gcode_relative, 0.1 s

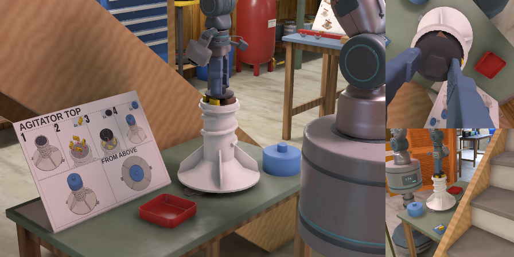R 489 130 294, 0 0 -100, -63 78 0, 47. Base. Camera -925 1053 778, 81 -48 -34, -51 -86 0

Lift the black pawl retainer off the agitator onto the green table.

G91 G1 X4.4 Y1.2 Z0.4 A0.3 B0.1 C-11.9 S47.4
